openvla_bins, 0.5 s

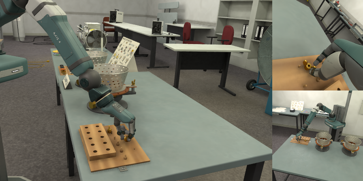R -37 166 860, 6 92 38, 88 13 -45, 3, tips 15 34 124, 16 59 125, 6 44 74. Base. Camera 459, 5 -94 -32

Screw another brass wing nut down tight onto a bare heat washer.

126 128 128 128 128 128 0 128 132 128 128 123 128 128 128 128 128 128 128
